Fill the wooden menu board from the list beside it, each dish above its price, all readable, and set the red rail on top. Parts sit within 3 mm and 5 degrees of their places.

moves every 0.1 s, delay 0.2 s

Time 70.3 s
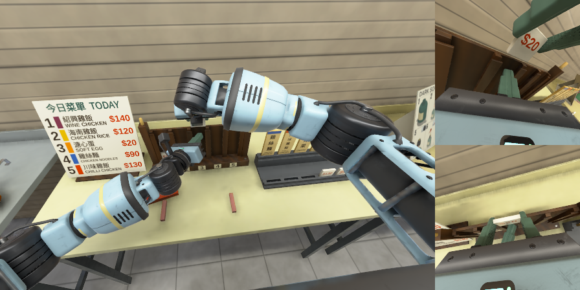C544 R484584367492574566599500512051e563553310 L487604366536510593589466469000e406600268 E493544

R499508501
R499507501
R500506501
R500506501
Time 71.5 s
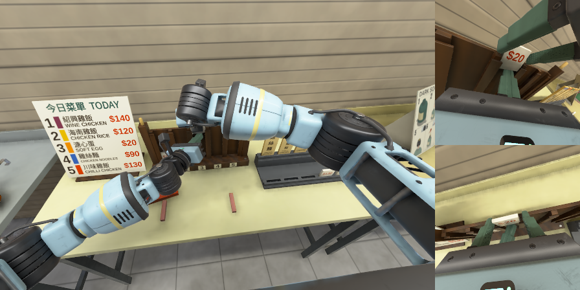C544 R483592368492574566599500512057e562557309 L487604366536510593589466469000e406600268 E493544

hold
R501497495 L500507500497500501500
R502492488 L500514500493500503500
R503485477 L500523500489500505500
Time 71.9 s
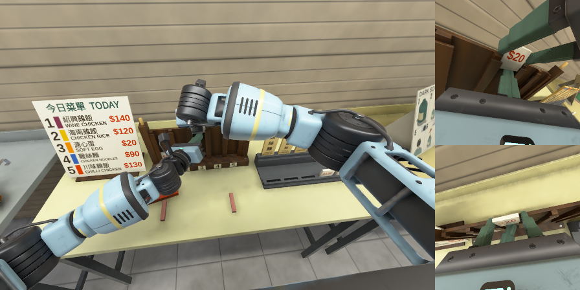C544 R483592367492574566599500512057e562557309 L487604366536510593589466469000e406600268 E493544

R507481469 L499530500486500505500
R521486470 L499535499484500506500
R538496478 L500535499484500506500
R549507487 L501534499484500506500
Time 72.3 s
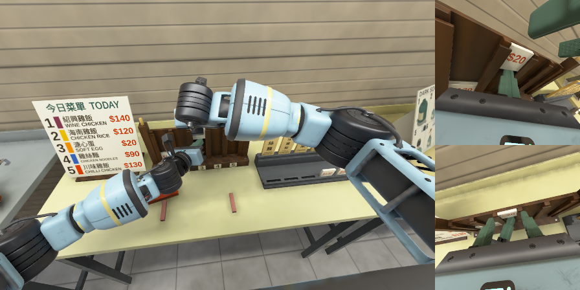C544 R485587359492574566599500512057e566556309 L487613366535526590591467474000e405596271 E493544

R553513494e553505490 L501532500485500506500
R553516497500500499500 L500525499490500504500
R552516497 L500517497495500502500
R552516496 L500509494
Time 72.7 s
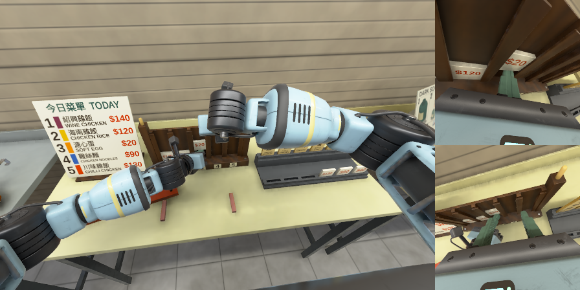C544 R504588352492574567599500512057e585557307 L487628366531549582594470481000e407591276 E493544

R553515497 L501502491499500500500
R553515497e548502472 L502497486
R552515497e546500469 L503492483501500500500
R552515497e543500466 L508484487505500498500
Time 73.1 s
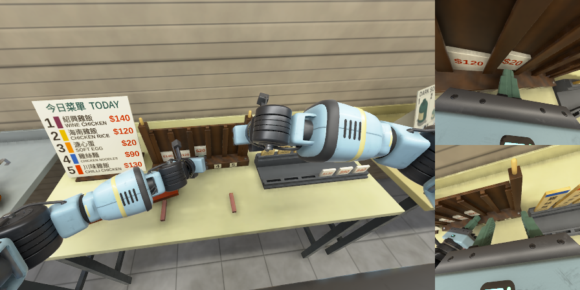C544 R526594351492574567599500512057e607560298 L487632363531553579594471483000e408591275 E494544

R552515497e540499464 L514475493509500496500
R553515497e536498462 L518470500513500495500
R553515497500500500503e533496460 L521467506515500494500
R552515497 L522466508516500494500
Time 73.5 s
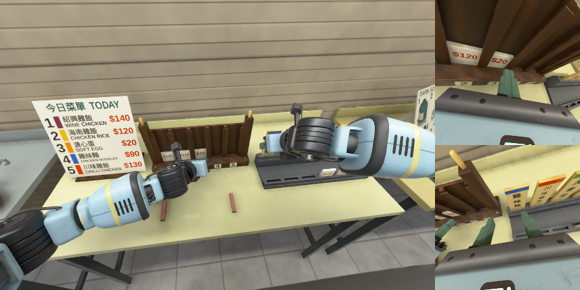C544 R549601350492574567599500512057e625560284 L490626358532547582593470481000e406593273 E493544

R552516497 L521467508516500494500
R552515497 L518471507514500495500
R552514497 L514476506512500496500
R553515498 L509484503508500497500
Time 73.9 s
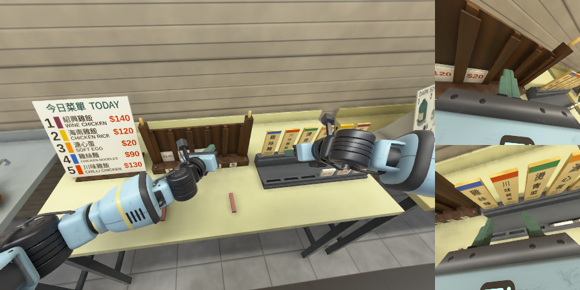C544 R571608349492574567599500512060e638558267 L499612361535524590591467474000e412598273 E493544

R552515497 L506491501504500498500
R552514497 L503496501502500499500
R552515497 L501499501
R551514498
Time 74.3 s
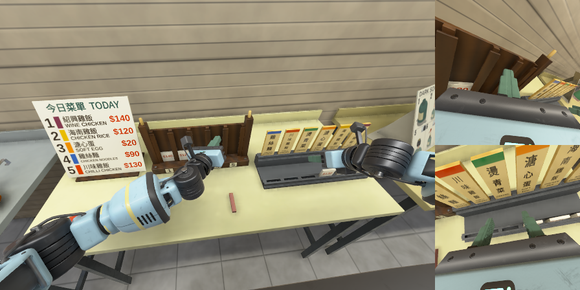C544 R593614348492574567599500512060e645555252 L504604362536512593589466470000e417600273 E493544

R549514497
R540511498
R530508498
R518505499
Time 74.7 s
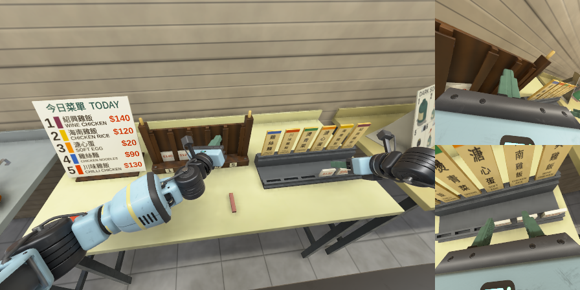C544 R615621347492574566599500512060e647551243 L504604363536511593589466469000e417600273 E493544

R511503500
hold
R501500500
hold
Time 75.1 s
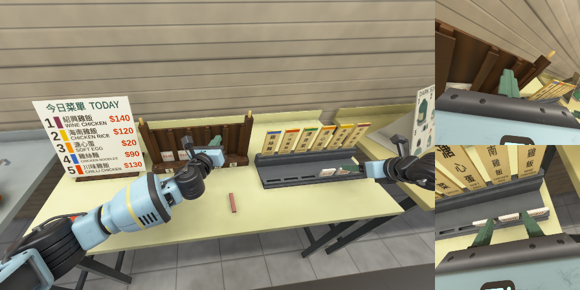C544 R624623347492574566599500512060e648551241 L504604363536511593589466469000e417600273 E493544

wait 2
R499504502 L499500503
R499508504 L499500507
R499514505 L499500511500500499500
R498518506 L499500512
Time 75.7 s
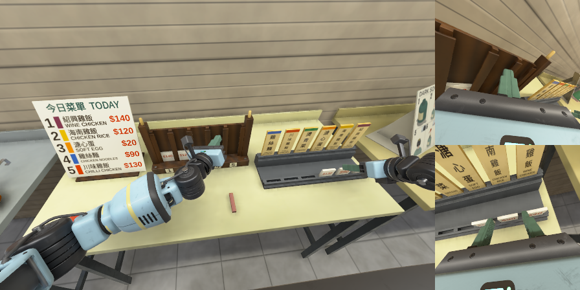C544 R625624347492574566599500512060e648551242 L504604363536511593589466469000e417600273 E493544

R498519506 L499500509
R499515505 L499500505
R500510504 L500500502
R500506502
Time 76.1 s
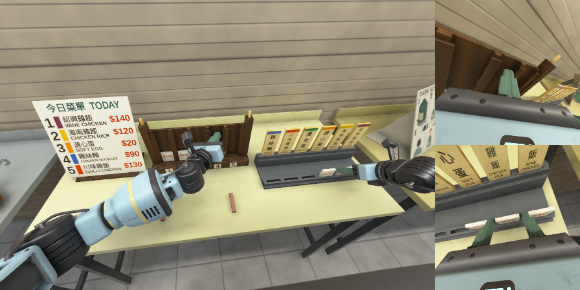C544 R624631349492574566599500512060e647554246 L503604367536510593589466469000e418599274 E493544

R500503501
hold
hold
R500500500500500500480
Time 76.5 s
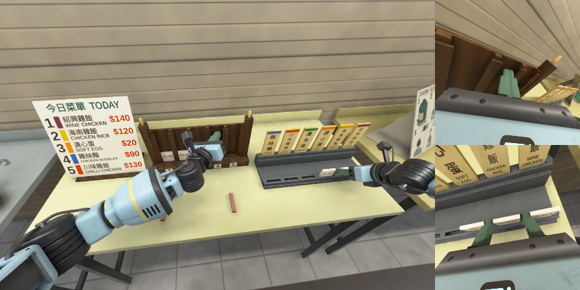C544 R624634350492574566599500512060e646556248 L503604368536510593589466469000e419599275 E493544

hold
hold
hold
hold
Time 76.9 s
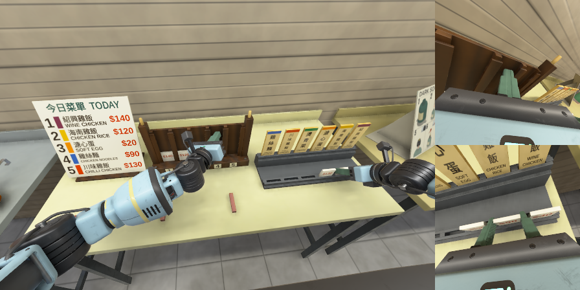C544 R624634350492574566599500512051e646556248 L503604368536510593589466469000e419599275 E493544

hold
R500493500
R500485500
R500472500
R496462500
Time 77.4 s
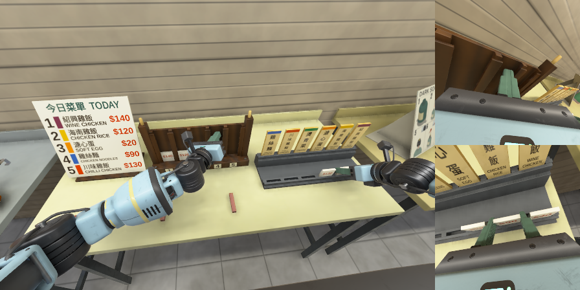C544 R624632350492574566599500512051e646555247 L503604368536510593589466469000e419599275 E493544

R484458500
R469463501500500500500
R457472502
R449481503
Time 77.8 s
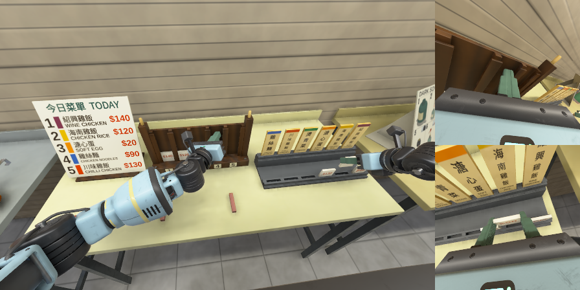C544 R619616350492574566599500512051e647551244 L503604368536510593589466469000e419599275 E493544

R447485503e495505522
R446485502
R447484502
R447486502499500500500
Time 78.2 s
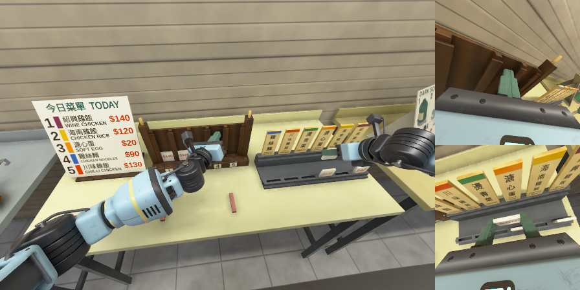C544 R598607351492574567599499512051e646552249 L503604368536510593589466469000e419599274 E493544

R447486502
R447485502e480504538
R447485502e477502539
R447484503e472502541
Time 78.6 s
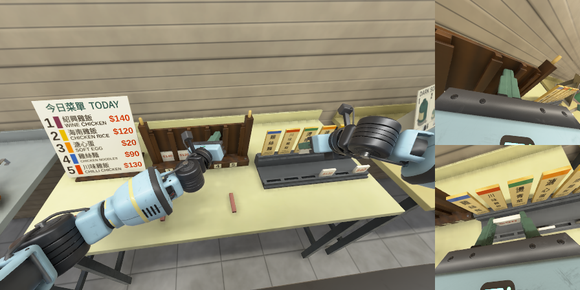C544 R575601351493575566599499512051e640555263 L503604368536510593589466469000e419599275 E493544

R447486502e469503540
R447485502e465500540
R447484502
R447486502
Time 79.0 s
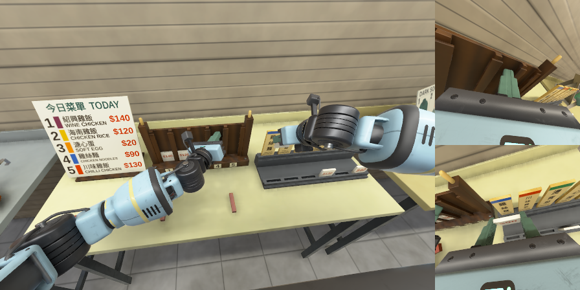C544 R553594352493574566599499512051e629557280 L503604368536510593589466469000e419599275 E493544

R447485502
R447485502e454494530
R447484502e452491527
R448485503e451491523
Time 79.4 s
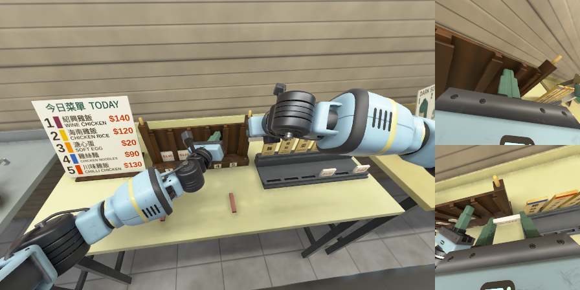C544 R530587353493575566599499512051e612556296 L503604368536510593589466469000e419599275 E493544

R450486508e451492519
R455488514e454492515
R467493524
R480498531
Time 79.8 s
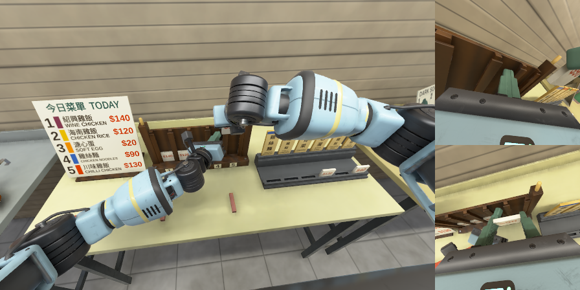C544 R508581355493575566599499512051e591552306 L503604368536510593589466469000e419599275 E493544

R491503529
R497510522
R500511512 L500500500
R500508505
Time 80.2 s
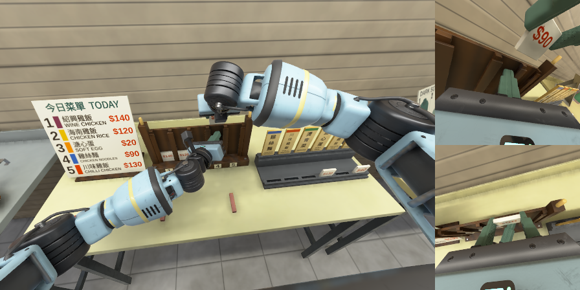C544 R500581366493575566599499512051e579551309 L503603368536510593589466469000e419599275 E493544

hold
R500502500
hold
hold
